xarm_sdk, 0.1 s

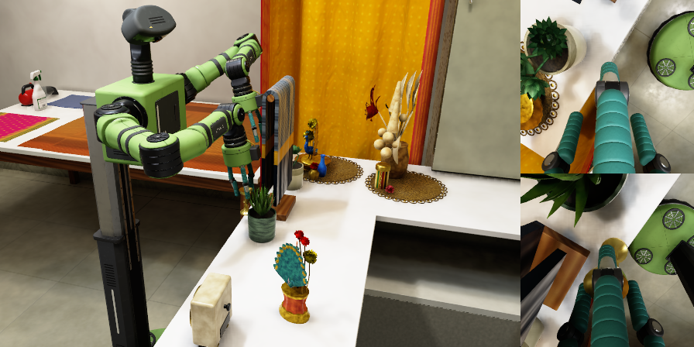R 418 -121 99, 17 3 -98, -46 -88 -10, 39. L 367 136 174, 27 -5 -96, -52 -85 -11, 56. Camera 813 -1314 694, -26 88 -39, 96 28 0
right.set_servo_cartesian([417.7, -121.2, 99.2, -173.9, -8.0, -28.7])
right.set_gripper_position(325)
left.set_servo_cartesian([367.4, 135.6, 173.9, -173.7, -14.8, -32.9])
left.set_gripper_position(469)

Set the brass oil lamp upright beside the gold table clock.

right.set_servo_cartesian([406.1, -131.0, 104.2, -173.9, -8.0, -30.2])
right.set_gripper_position(167)
left.set_servo_cartesian([367.0, 135.5, 173.7, -173.7, -14.8, -32.9])
